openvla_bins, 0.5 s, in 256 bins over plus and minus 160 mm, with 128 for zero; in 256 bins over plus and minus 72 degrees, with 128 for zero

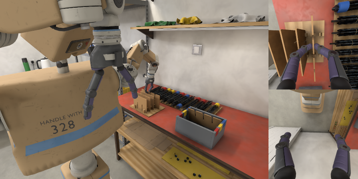R -53 34 387, 4 92 39, 74 -28 61, 126, tips 0 -74 146, 0 74 147. L 120 20 1284, -9 85 52, 76 -28 59, 1, tips 0 9 147, 0 -8 148. Base. Camera 1447, -4 -92 -39

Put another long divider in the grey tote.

128 128 128 128 128 128 255 128 128 128 128 128 128 128 98 114 128 127 128 0 128 116 121 128 144 116 128 128 128
